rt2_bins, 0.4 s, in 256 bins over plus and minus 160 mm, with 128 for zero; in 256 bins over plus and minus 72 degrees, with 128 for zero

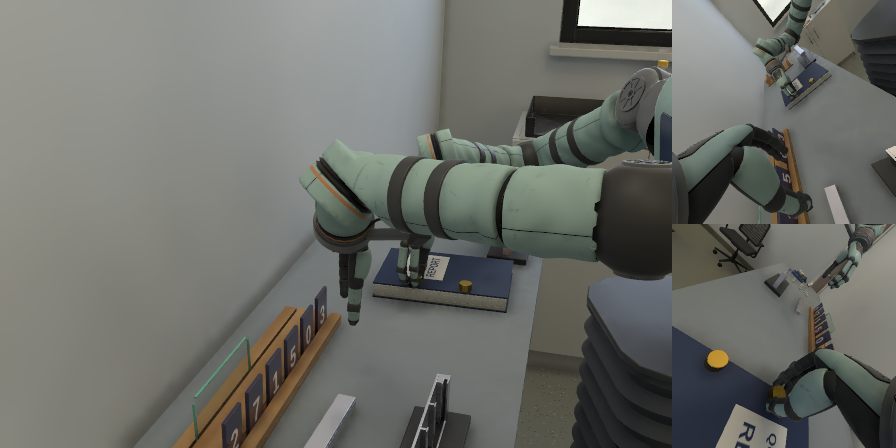R 435 -169 39, -1 -1 -100, 49 87 -2, 13, tips 14 26 106, 18 53 107, 4 51 106. L 536 157 153, 0 0 -100, -4 100 0, 55, tips 12 -5 104, 18 -73 105, 4 -73 105. Base. Camera 534 1004 571, 2 -93 -35, -100 -3 1

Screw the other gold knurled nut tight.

0 128 128 132 129 128 128 255 127 131 126 128 126 127 128 127 127 128 128 128 128 128 128 80 128 128 128 128 128 128 128 128 128 128 128 128
